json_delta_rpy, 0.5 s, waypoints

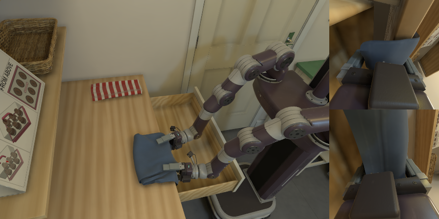R 617 -99 807, 97 23 -3, 2 1 100, 94. L 621 47 805, 99 -17 -4, 4 -1 100, 94. Base. Camera 813 518 1755, -22 -66 -72, -97 24 7

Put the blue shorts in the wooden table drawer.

{"right": {"position": {"x": -13.7, "y": 0.2, "z": -0.8}}, "left": {"position": {"x": -14.0, "y": -0.1, "z": -1.2}}, "base": {"forward": 0.1, "left": 0.0, "turn_left": 0.0}}
